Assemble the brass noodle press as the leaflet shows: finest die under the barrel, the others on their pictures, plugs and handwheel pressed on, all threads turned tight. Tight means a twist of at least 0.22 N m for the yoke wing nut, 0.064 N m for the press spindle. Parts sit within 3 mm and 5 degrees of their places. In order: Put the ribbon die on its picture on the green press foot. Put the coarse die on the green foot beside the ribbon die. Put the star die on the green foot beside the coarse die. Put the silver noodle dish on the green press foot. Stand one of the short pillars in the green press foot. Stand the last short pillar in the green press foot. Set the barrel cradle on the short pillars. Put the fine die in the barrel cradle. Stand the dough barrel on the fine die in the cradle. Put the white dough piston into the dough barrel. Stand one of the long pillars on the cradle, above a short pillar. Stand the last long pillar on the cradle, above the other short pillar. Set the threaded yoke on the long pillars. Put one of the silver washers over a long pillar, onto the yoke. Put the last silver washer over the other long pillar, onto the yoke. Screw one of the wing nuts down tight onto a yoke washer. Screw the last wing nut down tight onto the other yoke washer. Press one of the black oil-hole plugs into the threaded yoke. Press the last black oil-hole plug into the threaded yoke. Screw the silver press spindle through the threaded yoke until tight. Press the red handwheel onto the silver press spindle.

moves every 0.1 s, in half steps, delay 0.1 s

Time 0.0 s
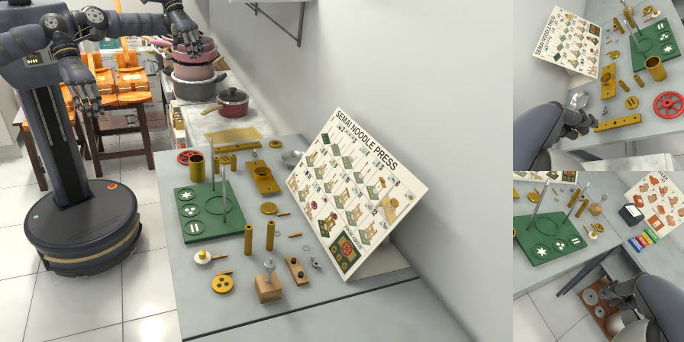C535 R382615492500600500568500427096t515488623i521606624m504606625r487607622l472604602e296590474 L433602583500600500432500573096t515512623i521394624m504394625r487393622l472396602e408599667

hold
B500500494
B500500480
R499500499 L500500497 B501500462
R497500495 L497500495 B501500447
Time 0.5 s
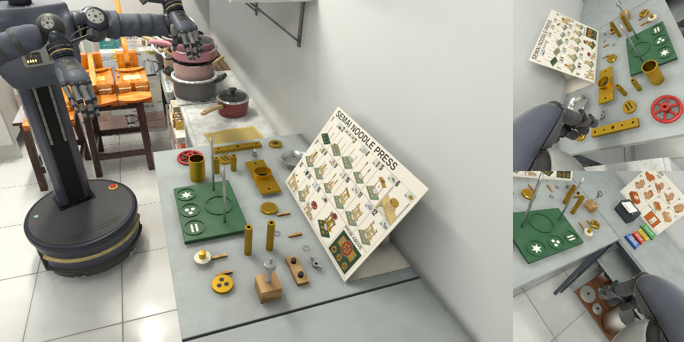C535 R378615489500600500565500424096t515488623i521606624m504606625r487607622l472604602e293590474 L433602578500600500435500576096t515512623i521394624m504394625r487393622l472396602e410599664

R495500493 B501500439
B501500440
L499498501 B501500449
B500500463
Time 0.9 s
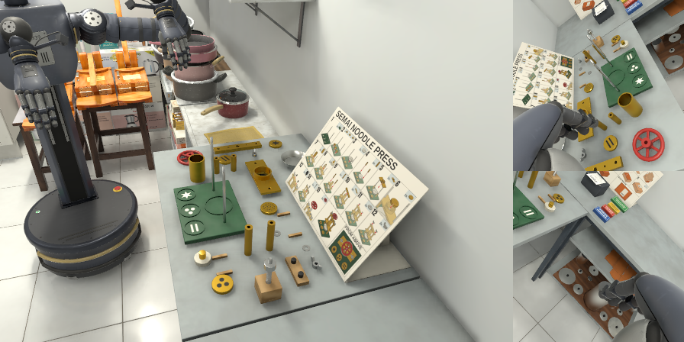C535 R358615473500600500551500414096t515488623i521606624m504606625r487607622l472604602e273590474 L427602552500600500449500586096t515512623i521394624m504394625r487393622l472396602e420599642

R503500503 B500500482
R503500503 B503500496
R504500504 L502500504 B508500502
B513500502
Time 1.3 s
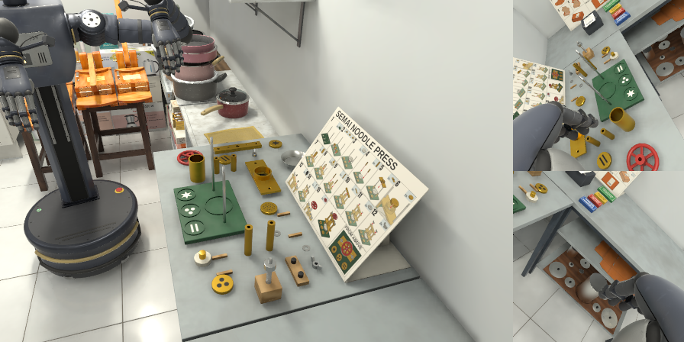C535 R352615470500600500547500412096t515488623i521606624m504606625r487607622l472604602e264590475 L425602545500600500453500588096t515512623i521394624m504394625r487393622l472396602e423599631

B520500501
B526500500
B532500500
B538500500
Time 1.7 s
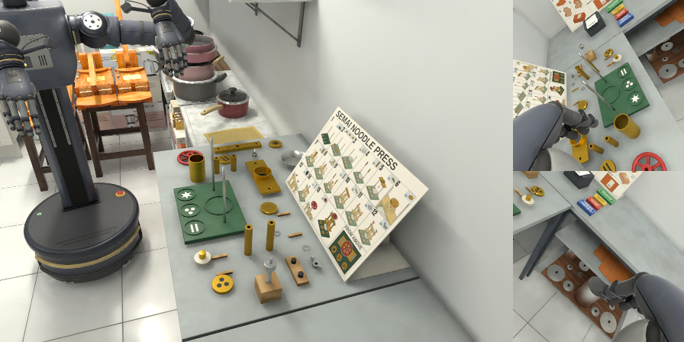C535 R357615462500600500547500412096t515488623i521606624m504606625r487607622l472604602e269590468 L430602537500600500453500588096t515512623i521394624m504394625r487393622l472396602e426599626

B543500500
B548500500
B553500500
L501500499 B557500500
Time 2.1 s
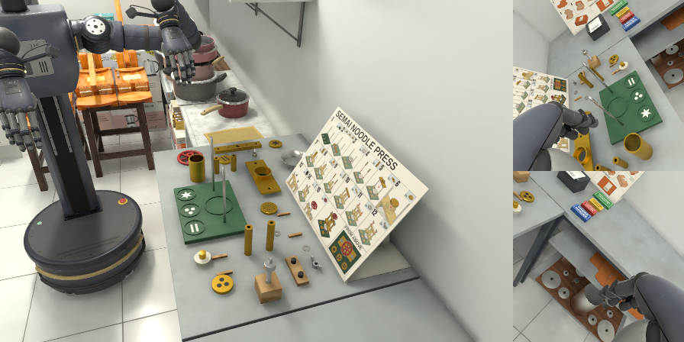C535 R366615445500600500547500412096t515488623i521606624m504606625r487607622l472604602e277590452 L439602520500600500453500588096t515512623i521394624m504394625r487393622l472396602e435599610

B561500501
B564500501
B567500500
B570500500
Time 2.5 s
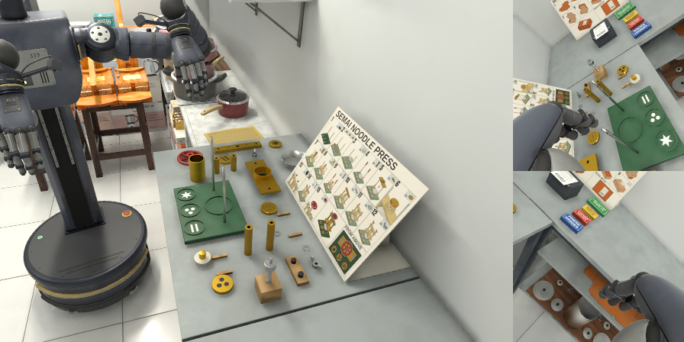C535 R379615422500600500547500412096t515488623i521606624m504606625r487607622l472604602e290590429 L451602497500600500453500588096t515512623i521394624m504394625r487393622l472396602e447599587

B572500500
B573500501
B574500501
B575500501
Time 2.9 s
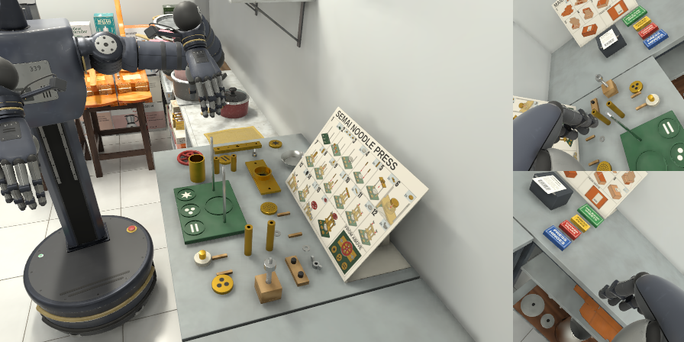C535 R393615394500600500547500412096t515488623i521606624m504606625r487607622l472604602e304590402 L466602469500600500453500588096t515512623i521394624m504394625r487393622l472396602e461599560

B574500500
B573500500
B572500500
B571500500
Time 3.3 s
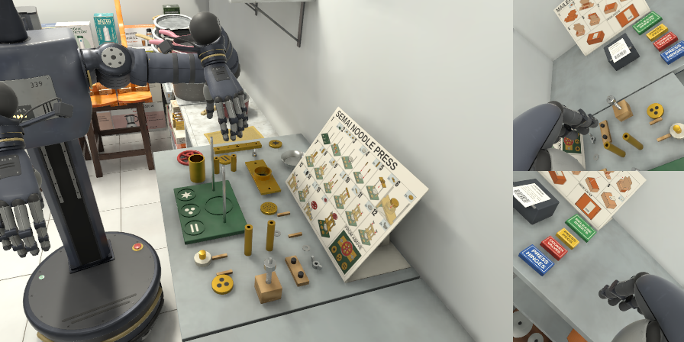C535 R409615366500600500547500412096t515488623i521606624m504606625r487607622l472604602e319590374 L481602441500600500453500588096t515512623i521394624m504394625r487393622l472396602e476599532

B569500500
B566500501
B562500501
B558500500
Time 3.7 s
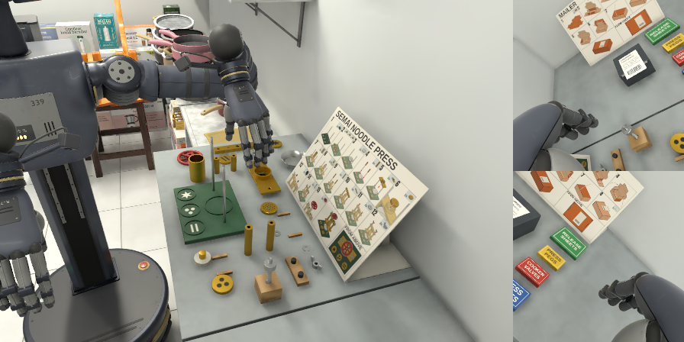C535 R423615340500600500547500412096t515488623i521606624m504606625r487607622l472604602e333590347 L495602415500600500453500588096t515512623i521394624m504394625r487393622l472396602e490599506

B554500500
B549500500
B545500501
B540500500
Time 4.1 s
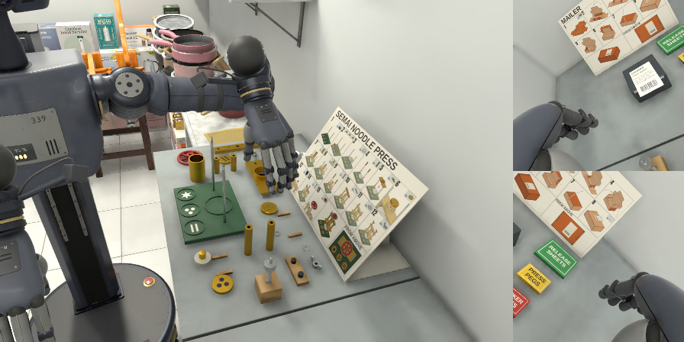C535 R433615320500600500547500412096t515488623i521606624m504606625r487607622l472604602e345590327 L506602396500600500453500588096t515512623i521394624m504394625r487393622l472396602e501599485

B534500500
B528500500
B522500500
B516500500
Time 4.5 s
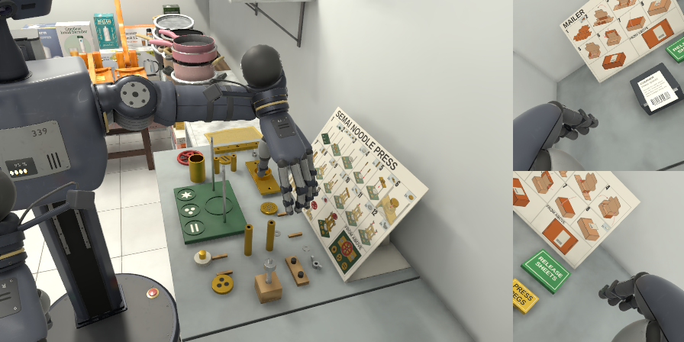C535 R440615308500600500547500412096t515488623i521606624m504606625r487607622l472604602e352590313 L513602383500600500453500588096t515512623i521394624m504394625r487393622l472396602e508599472

B509500500
B503500501
B500500504
B500500511
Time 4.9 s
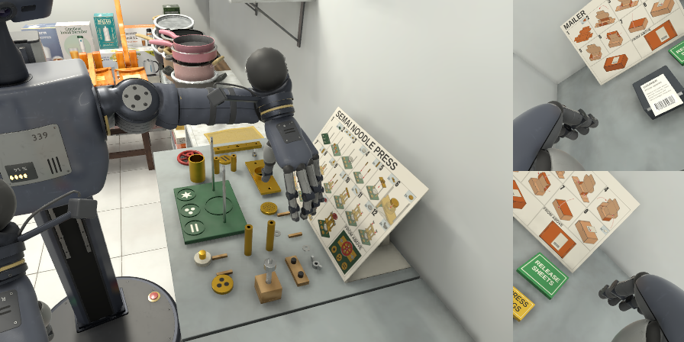C535 R442615305500600500548500412096t515488623i521606624m504606625r487607622l472604602e354590309 L514602381500600500452500588096t515512623i521394624m504394625r487393622l472396602e510599468

B500500519
B500500527
L501500501 B500500533
R500498503 B500500540
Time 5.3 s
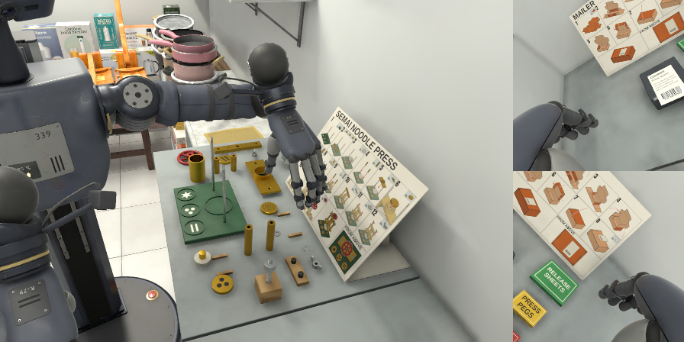C535 R449615310500600500553500415096t515488623i521606624m504606625r487607622l472604602e360590308 L517602390500600500447500585096t515512623i521394624m504394625r487393622l472396602e508599475

R500498503 B500500547
L500500503 B500500553
R501500501 B500500559
R501500501 B500500564
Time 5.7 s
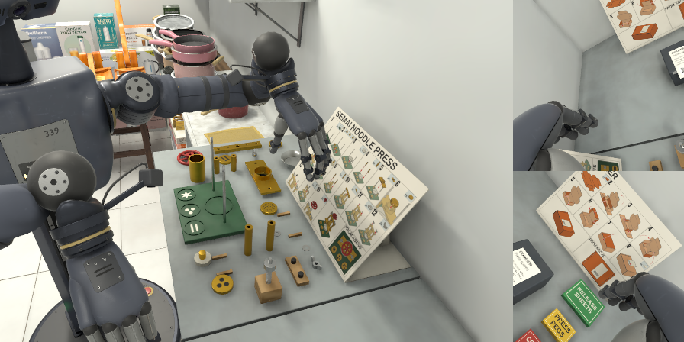C535 R466615322500600500565500424096t515488623i521606624m504606625r487607622l472604602e377590308 L522602411500600500435500576096t515512623i521394624m504394625r487393622l472396602e501598493

B500500568
B500500572
B500500576
L499500501 B500500580
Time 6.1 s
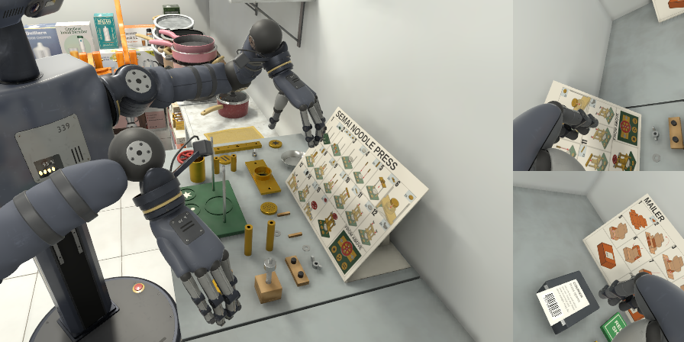C535 R487615344500600500579500439096t515488623i521606624m504606625r487607622l472604602e402590311 L523602442500600500421500561096t515512623i521394624m504394625r487393622l472396602e486598517

B500500582
B500500584
B500500585
R499500501 B500500585
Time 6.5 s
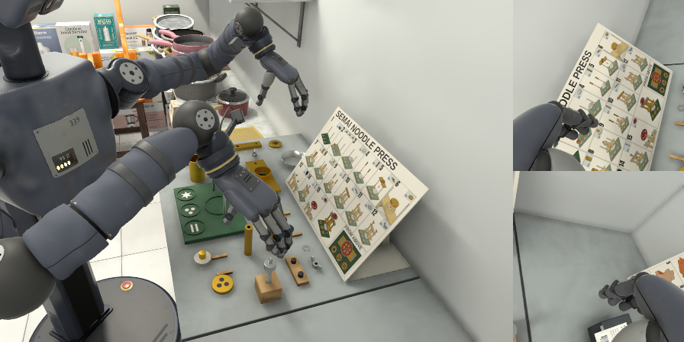C535 R505615374500600500592500460096t515488623i521606624m504606625r487607622l472604602e430590321 L515602478500600500408500540096t515512623i521394624m504394625r487393622l472396602e462598542

B500500585
B500500584
B500500583
B500500580
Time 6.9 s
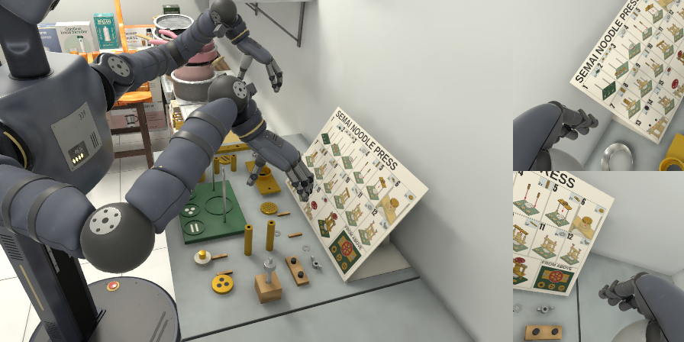C535 R515615409500600500599500484096t515488623i521606624m504606625r487607622l472604602e456590339 L499602512500600500401500516096t515512623i521394624m504394625r487393622l472396602e431598561

B500500577
B500500573
B500500570
R500498497 B500500565
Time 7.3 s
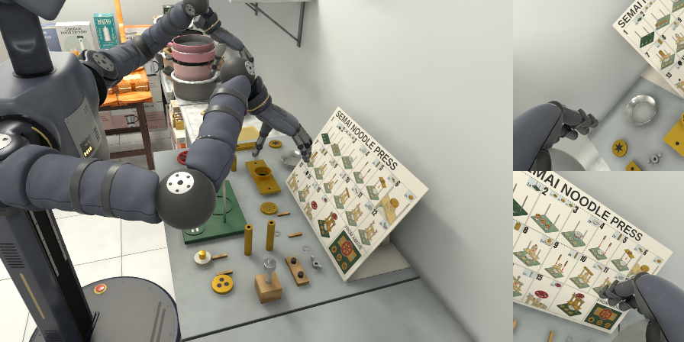C535 R517615441500600500600500507096t515488623i521606624m504606625r487607622l472604602e475590360 L478602538500600500400500493096t515512623i521394624m504394625r487393622l472396602e399598570

B500500560
B500500554
L501498499 B500500548
R501500499 B500500541
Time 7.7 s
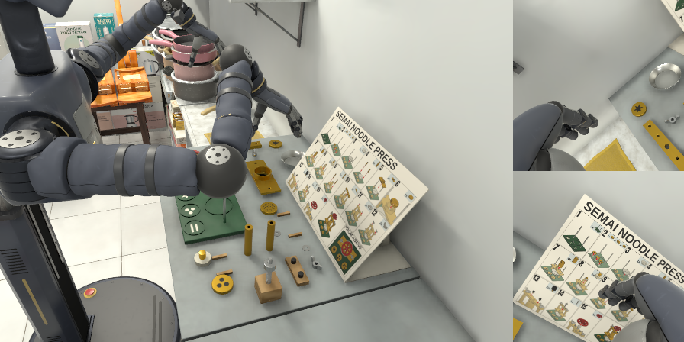C535 R513615466500600500597500524096t515488623i521606624m504606625r487607622l472604602e487590380 L457602554500600500403500476096t515512623i521394624m504394625r487393622l472396602e374598572

L501500499 B500500535
B500500528
R500500497 B500500520
L501498499 B500500512
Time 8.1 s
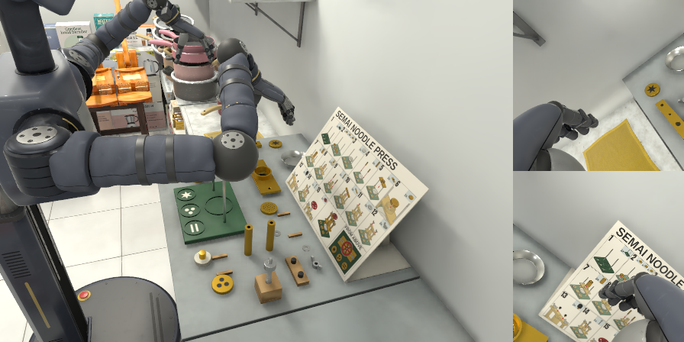C535 R509615479500600500594500534096t515488623i521606624m504606625r487607622l472604602e492590392 L445602562500600500406500466096t515512623i521394624m504394625r487393622l472396602e359598571

R501500496 L503498497 B500500506
L503500497
hold
hold
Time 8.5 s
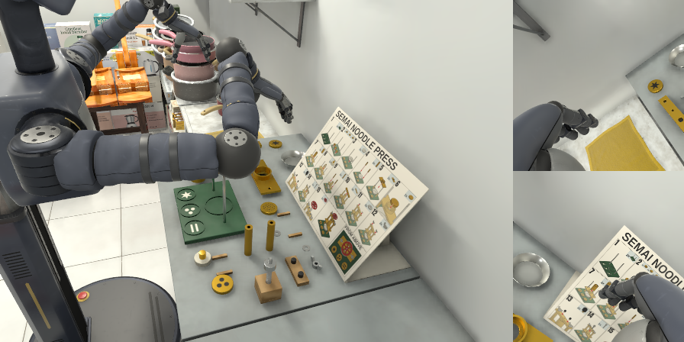C535 R508615481500600500594500535096t515488623i521606624m504606625r487607622l472604602e493590395 L443602563500600500406500465096t515512623i521394624m504394625r487393622l472396602e356599571

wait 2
R497502500501500501500
R494504500503500505500
R490506502505500510500e500500494
R486508504509500514500e501496487
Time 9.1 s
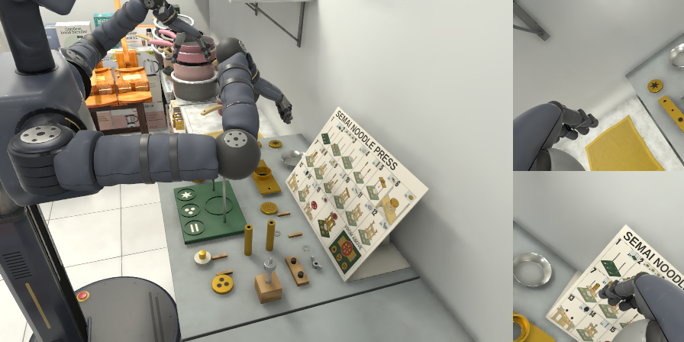C535 R508615481498600501594501535096t515488623i521606624m504606625r487607622l472604602e493591394 L443602563500600500406500465096t515512623i521394624m504394625r487393622l472396602e356599571

R480510504512500519500e502498483
R473512506514500523500e500500482
R468514506516502527500e500502476
R463512505519504533500e500500473
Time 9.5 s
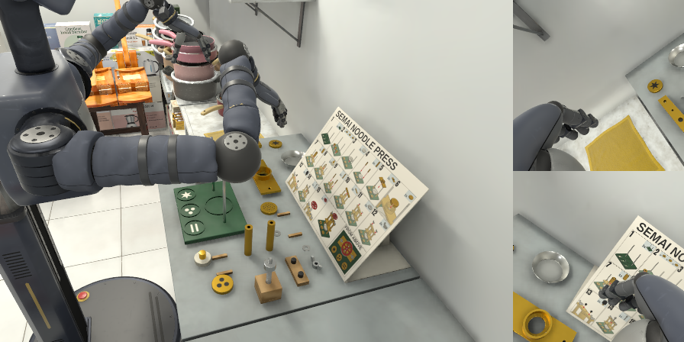C535 R503618482485598509593511536096t515488623i521606624m504606625r487607622l472604602e493590391 L443602563500600500406500465096t515512623i521394624m504394625r487393622l472396602e356599571

R458508505520506537500e503504473
R452502505524508543500e503504470
R448496504524510548500e501504466
R445490502524512554500e502500462
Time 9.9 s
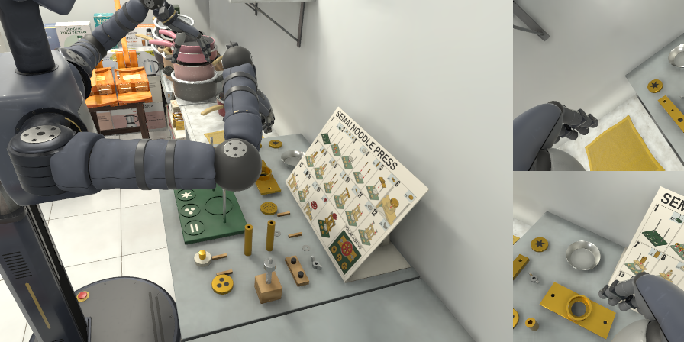C535 R493619484460588524589530535096t515488623i521606624m504606625r487607622l472604602e493591385 L443602563500600500406500465096t515512623i521394624m504394625r487393622l472396602e356599571

R445482502524516560500e499500459
R448470501525520565500e498502458
R452458500525524571500e496504456
R457448497524528575500e495502452
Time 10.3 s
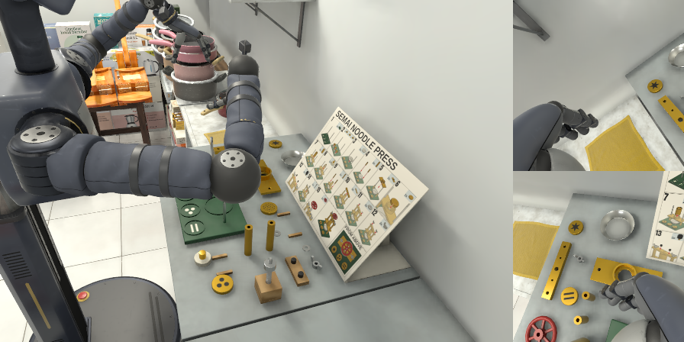C535 R480614486432558544573560533096t515488623i521606624m504606625r487607622l472604602e493591377 L443602563500600500406500465096t515512623i521394624m504394625r487393622l472396602e356599571

R467440495521532581500e493502451
R481432494519534584500e490504451
R497426492517536588500e490502454
R514424488515538594500e487502451
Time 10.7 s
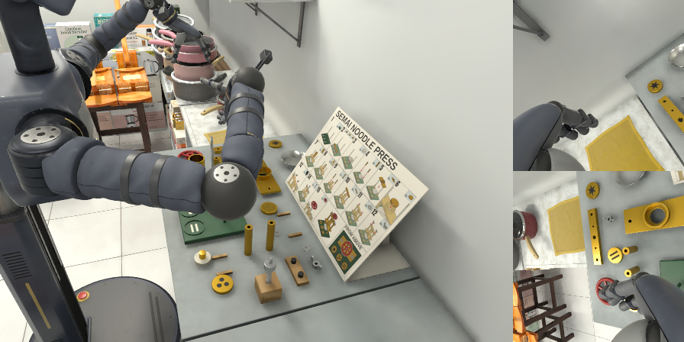C535 R473600486426506567537587532096t515488623i521606624m504606625r487607622l472604602e491592367 L443602563500600500406500465096t515512623i521394624m504394625r487393622l472396602e356599571

R532426483514540598500e485506448
R550432478512540600500e483504450
R568442472511542601500e480506447
R582454466510542603500e479506449
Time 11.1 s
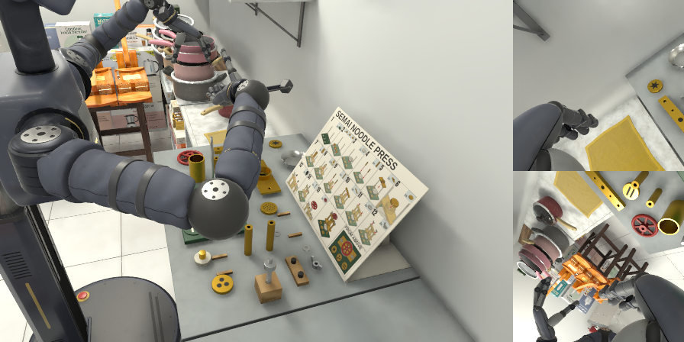C535 R480582483463457583480590538096t515488623i521606624m504606625r487607622l472604602e488592356 L443602563500600500406500465096t515512623i521394624m504394625r487393622l472396602e356599571

R591470458508542604500e476506446
R599488449509544607500e473508446
R603504439510544609500e472510451
R603520431510546609500
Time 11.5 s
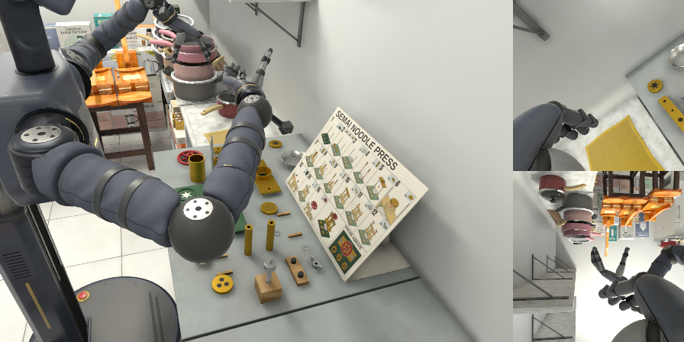C535 R502574475531449581437553557096t515488623i521606624m504606625r487607622l472604602e483592345 L443602563500600500406500465096t515512623i521394624m504394625r487393622l472396602e356599571

R598538421511548607500
R587554412513548606500
R570566404513548603500
R553576399511548601500e461504454
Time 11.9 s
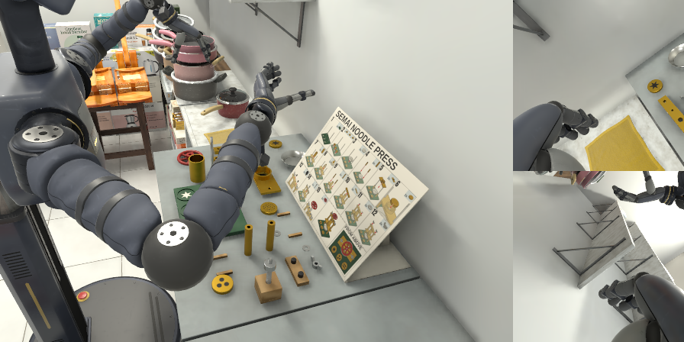C535 R525584457582492557442495582096t515488623i521606624m504606625r487607622l472604602e476594334 L443602563500600500406500465096t515512623i521394624m504394625r487393622l472396602e356599571

R533582401509548597500e461506457
R513584402509548592500e461504462
R494582405509546586500e460504464
R478576411506544580500e461500465
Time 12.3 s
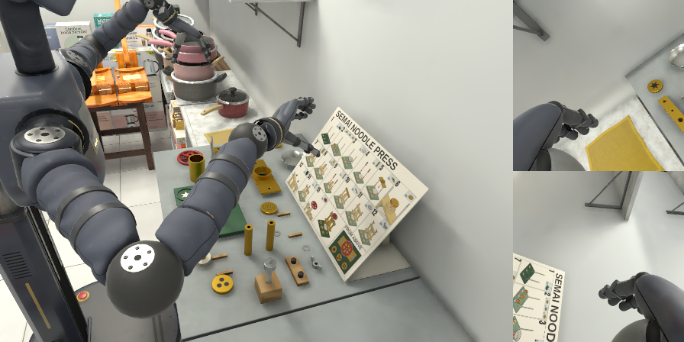C535 R533603435581551528492462592096t515488623i521606624m504606625r487607622l472604602e467595325 L444602563500600500406500465096t515512623i521394624m504394625r487393622l472396602e357599571

R465568420504540573500e464496471
R457560429502538566500e468498476
R453552436500534559500
R452542443499530552500
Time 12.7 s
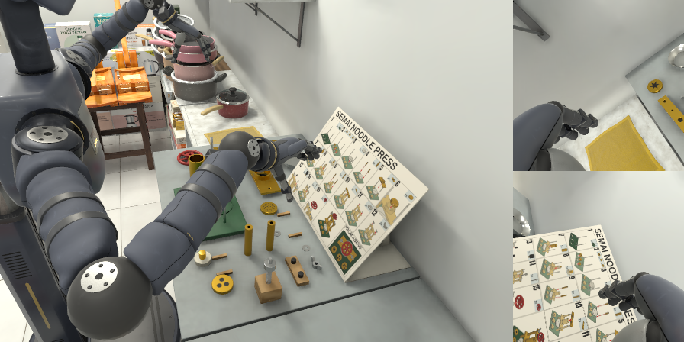C535 R525620416548587511540468586096t515488623i521606624m504606625r487607622l472604602e459595318 L443602563500600500406500465096t515512623i521394624m504394625r487393622l472396602e356599571

R451534450497526545500
R454526459496522540500
R460520467497518533500
R467516473496516526500
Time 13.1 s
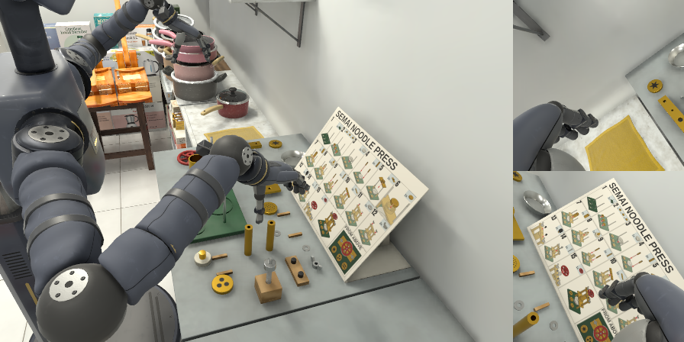C535 R513628405516599503565487575096t515488623i521606624m504606625r487607622l472604602e453593314 L443602563500600500406500465096t515512623i521394624m504394625r487393622l472396602e356599571

R473512479497512519500
R482506487498508514500
R490502493
hold
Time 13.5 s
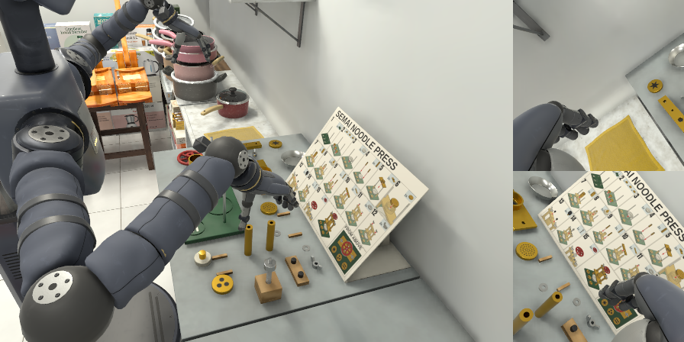C535 R507631400501600500572499569096t515488623i521606624m504606625r487607622l472604602e451592313 L443602563500600500406500465096t515512623i521394624m504394625r487393622l472396602e356599571

hold
hold
hold
Ri501500500r500487501l500497502
Ri502500500m501500500r500460494l502476507
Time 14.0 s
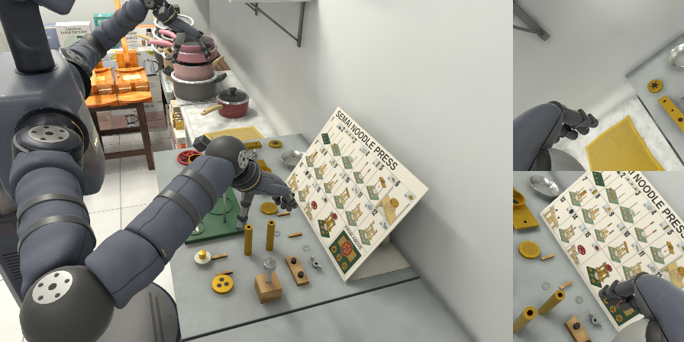C535 R506631400500600500573500569096t515488623i521606624m504606625r487606622l472604602e451592313 L443602563500600500406500465096t515512623i521394624m504394625r487393622l472396602e356599571

Ri502500500m502500500r502440468l506444494
Rm502500500r503451451l507440465
Rr503477455l504464454
Rl501493468
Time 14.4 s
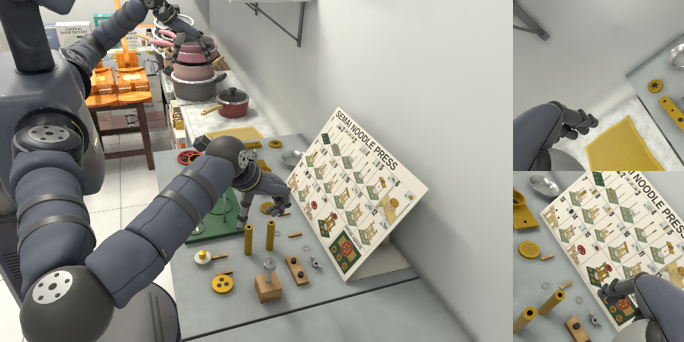C535 R506631400500600500573500569096t515488623i523606624m506606625r489544591l477547595e451592313 L443602563500600500406500465096t515512623i521394624m504394625r487393622l472396602e356599571

Rr500500492l500501487
Rr500501497l501501495
hold
Rr500500499 Li501500500r500513502l500503502
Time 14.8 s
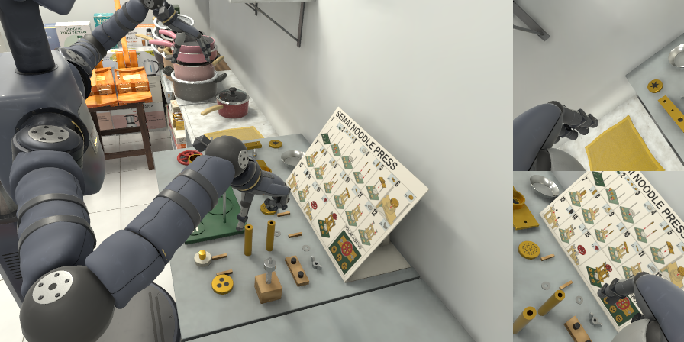C535 R506631400500600500573500569096t515488623i523606624m506606625r490540567l479539561e451592313 L443602563500600500406500465096t515512623i521394624m504394625r487393622l472396602e356599571

Li502500500m501500500r501546492l502524507
Li502500500m502500500r502561468l506556494
Lr502548450l507560465
Lr502520459l504536454
